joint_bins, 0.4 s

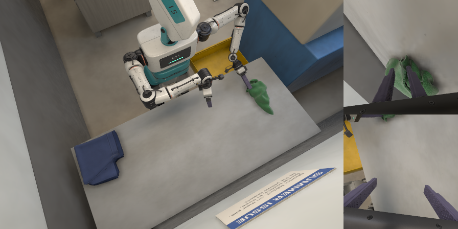R joints 103 5 -84 92 98 -84 22, 403 106 1054, 9 23 -97, 92 -40 -1, 128. L joints 78 101 -131 123 -40 -40 7, 409 490 852, 86 18 -47, -50 37 -78, 32. Torso joints 367. Base. Camera 770 -307 2154, -31 13 -94, 44 90 -2

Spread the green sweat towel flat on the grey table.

128 128 128 128 128 128 128 255 117 123 140 126 132 127 129 64 128 128 128 128
